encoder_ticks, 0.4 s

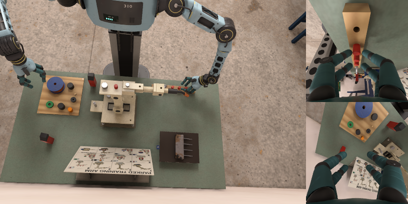R joints 77 99 -83 123 -89 69 79, 391 -378 352, 21 15 -97, -57 82 0, 45, tips 19 -31 131, 19 30 131, -19 30 131, -19 -30 131. L joints 43 78 -114 75 -19 42 -60, 226 417 57, 0 -57 -82, 100 1 0, 22, tips 18 19 131, 19 -19 131, -19 -18 130, -19 18 130. Torso joints 830. Base. Camera 797 96 1325, -33 9 -94, -5 99 11
2921,3175,1109,3453,1040,2838,2946,45,19,-31,131,19,30,131,-19,30,131,-19,-30,131,2540,2931,748,2907,1834,2530,1365,22,18,19,131,19,-19,131,-19,-18,130,-19,18,130,830,0,0,2048

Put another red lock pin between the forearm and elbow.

2922,3175,1109,3454,1040,2838,2946,45,19,-30,131,19,31,131,-19,31,131,-19,-31,131,2533,2921,748,2895,1845,2527,1357,10,18,12,131,19,-13,131,-19,-13,131,-19,12,131,830,0,0,2048
